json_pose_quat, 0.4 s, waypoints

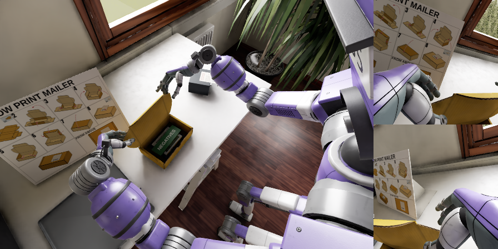R 619 -142 900, -9 77 -63, 98 -5 -20, 55, tips 15 17 124, 21 102 126, 4 73 125, -13 73 122. L 630 108 892, -16 -76 -63, -98 3 20, 36, tips 15 -20 124, 21 -70 126, 4 -73 125, -12 -73 122. Base. Camera 302 250 1464, 26 -46 -85, -85 -53 3
{"right": {"position": [0.619, -0.142, 0.900], "rotation": [0.357, -0.683, -0.589, -0.244], "gripper": 0.055, "thumb": [0.015, 0.017, 0.124], "index": [0.021, 0.102, 0.126], "middle": [0.004, 0.073, 0.125], "ring": [-0.013, 0.073, 0.122]}, "left": {"position": [0.630, 0.108, 0.892], "rotation": [0.365, 0.658, -0.620, 0.224], "gripper": 0.036, "thumb": [0.015, -0.020, 0.124], "index": [0.021, -0.070, 0.126], "middle": [0.004, -0.073, 0.125], "ring": [-0.012, -0.073, 0.122]}, "base": [0.000, 0.000, 0.000]}

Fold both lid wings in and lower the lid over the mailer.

{"right": {"position": [0.618, -0.133, 0.894], "gripper": 0.047, "thumb": [0.015, 0.021, 0.124], "index": [0.021, 0.104, 0.125], "middle": [0.004, 0.064, 0.125], "ring": [-0.013, 0.064, 0.122]}, "left": {"gripper": 0.022, "thumb": [0.015, -0.027, 0.124], "index": [0.021, -0.061, 0.126], "middle": [0.004, -0.064, 0.125], "ring": [-0.012, -0.065, 0.122]}}
